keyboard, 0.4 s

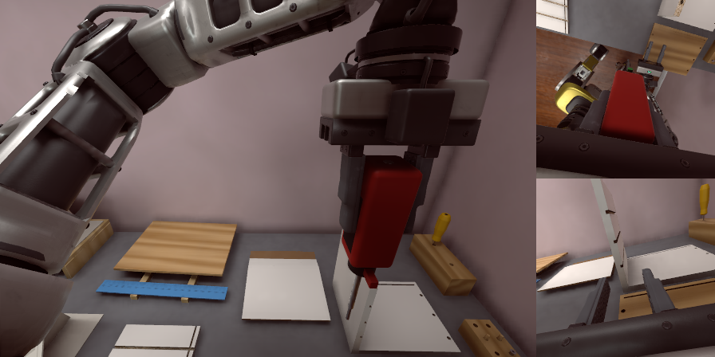R 218 524 195, 2 2 100, 100 0 -2, 45. L 104 132 181, 0 99 -16, 100 0 -1, 42. Base. Head 31 27. Camera 1370, 0 45 89, 100 0 0

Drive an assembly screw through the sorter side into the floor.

L> x10 B 0 0 3.2
